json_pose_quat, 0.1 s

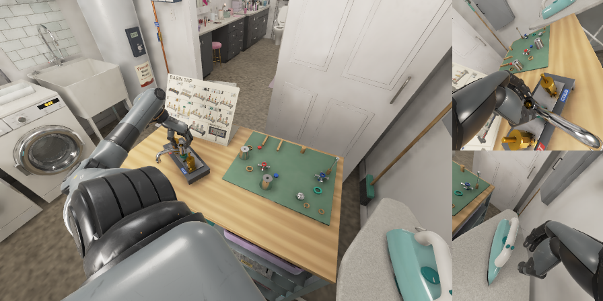R 527 -237 1109, 0 0 -100, 98 18 0, 34, tips 17 21 123, 26 72 125, 6 72 125, -15 72 121. L 280 652 998, -8 -6 -100, -86 52 3, 25, tips 16 -26 123, 25 -67 124, 6 -68 124, -14 -43 56. Base. Head 54 45. Camera 98 66 1546, 42 57 -71, 81 -59 0
{"right": {"position": [0.527, -0.237, 1.109], "rotation": [0.001, 0.640, 0.768, -0.001], "gripper": 0.034, "thumb": [0.017, 0.021, 0.123], "index": [0.026, 0.072, 0.125], "middle": [0.006, 0.072, 0.125], "ring": [-0.015, 0.072, 0.121]}, "left": {"position": [0.280, 0.652, 0.998], "rotation": [0.048, 0.492, -0.869, 0.007], "gripper": 0.025, "thumb": [0.016, -0.026, 0.123], "index": [0.025, -0.067, 0.124], "middle": [0.006, -0.068, 0.124], "ring": [-0.014, -0.043, 0.056]}, "base": [0.000, 0.000, 0.000], "head": [0.938, 0.787]}

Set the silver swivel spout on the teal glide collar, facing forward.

{"right": {"gripper": 0.035, "thumb": [0.017, 0.021, 0.124], "index": [0.026, 0.073, 0.125], "middle": [0.006, 0.072, 0.124]}, "left": {"position": [0.280, 0.652, 0.987], "rotation": [0.050, 0.492, -0.869, 0.007], "gripper": 0.011, "thumb": [0.021, -0.062, 0.108], "index": [0.024, -0.051, 0.119], "middle": [0.006, -0.051, 0.117]}, "head": [0.940, 0.787]}
